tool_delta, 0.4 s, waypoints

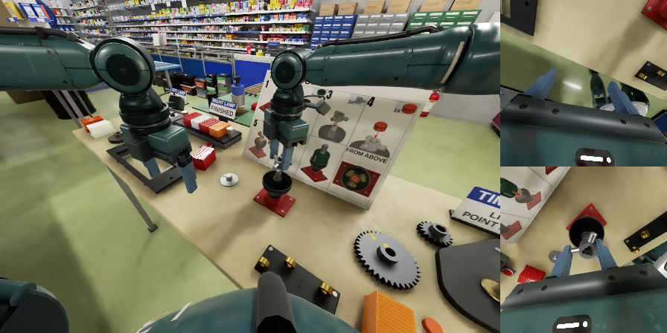R 76 263 350, 0 100 1, 40 1 -92, 44. L -167 246 261, -1 100 -1, 90 0 -43, 96. Base. Camera 421, 0 63 77, 100 0 0

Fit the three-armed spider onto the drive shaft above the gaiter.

R499500526500500500494 B500500500
